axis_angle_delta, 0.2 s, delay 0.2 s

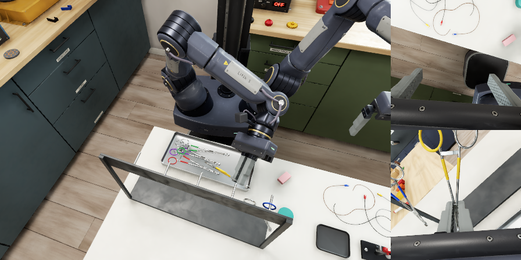R 509 40 129, 83 -34 -44, -54 -68 -50, 7. L 383 379 218, 0 0 -100, 0 -100 0, 110. Camera 782 -28 730, -57 -9 -82, -12 99 -3

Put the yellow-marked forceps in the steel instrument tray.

right position: -2.6 -0.9 -1.2; rotation: 0.62 0.60 -0.51 17.7; gripper: 0.0
left position: 0.0 0.0 0.0; rotation: 0.69 -0.72 0.04 0.1
